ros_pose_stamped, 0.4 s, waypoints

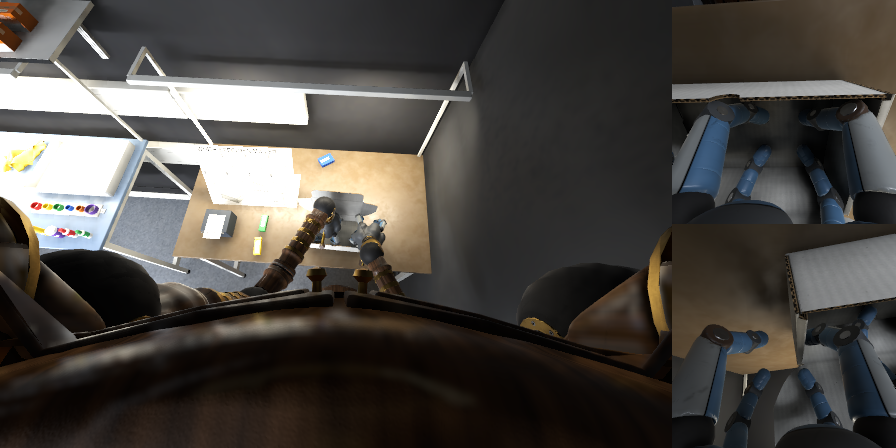R 476 -127 78, 63 -4 -77, 66 54 51, 69, tips 0 -44 179, 46 0 179, 0 44 179, -44 0 178. L 467 54 18, 0 0 -100, -63 77 0, 63, tips 0 41 176, 42 1 176, 0 -42 176, -41 0 176. Base. Head 2 69. Camera 87 1 1111, 36 1 -93, 3 -100 0
right_pose: {position: {x: 0.4758, y: -0.1266, z: 0.0785}, orientation: {x: 0.456, y: 0.824, z: 0.142, w: 0.304}}
right_gripper: {position: 0.0687}
right_thumb: {thumb_x: 0.0000, thumb_y: -0.0440, thumb_z: 0.1787}
right_index: {index_x: 0.0463, index_y: 0.0001, index_z: 0.1794}
right_middle: {middle_x: 0.0003, middle_y: 0.0443, middle_z: 0.1789}
right_ring: {ring_x: -0.0443, ring_y: -0.0002, ring_z: 0.1785}
left_pose: {position: {x: 0.4669, y: 0.0542, z: 0.0180}, orientation: {x: -0.336, y: 0.942, z: 0.001, w: 0.001}}
left_gripper: {position: 0.0631}
left_thumb: {thumb_x: 0.0000, thumb_y: 0.0412, thumb_z: 0.1759}
left_index: {index_x: 0.0420, index_y: 0.0006, index_z: 0.1759}
left_middle: {middle_x: 0.0002, middle_y: -0.0415, middle_z: 0.1759}
left_ring: {ring_x: -0.0414, ring_y: 0.0004, ring_z: 0.1761}
base: {forward: 0.0000, left: 0.0000, turn_left: 0.000}
head: {pan: 0.028, tilt: 1.199}

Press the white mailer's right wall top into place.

right_pose: {position: {x: 0.4775, y: -0.1301, z: 0.0711}, orientation: {x: 0.459, y: 0.800, z: 0.167, w: 0.349}}
right_gripper: {position: 0.0759}
right_thumb: {thumb_x: 0.0000, thumb_y: -0.0490, thumb_z: 0.1787}
right_index: {index_x: 0.0403, index_y: -0.0019, index_z: 0.1758}
right_middle: {middle_x: 0.0003, middle_y: 0.0491, middle_z: 0.1789}
right_ring: {ring_x: -0.0491, ring_y: -0.0002, ring_z: 0.1785}
left_pose: {position: {x: 0.4639, y: 0.0570, z: 0.0065}, orientation: {x: -0.334, y: 0.942, z: -0.002, w: -0.001}}
left_gripper: {position: 0.0781}
left_thumb: {thumb_x: 0.0000, thumb_y: 0.0482, thumb_z: 0.1782}
left_index: {index_x: 0.0481, index_y: -0.0003, index_z: 0.1785}
left_middle: {middle_x: -0.0003, middle_y: -0.0479, middle_z: 0.1784}
left_ring: {ring_x: -0.0481, ring_y: -0.0001, ring_z: 0.1786}
base: {forward: -0.0001, left: -0.0001, turn_left: 0.000}
head: {pan: 0.026, tilt: 1.198}
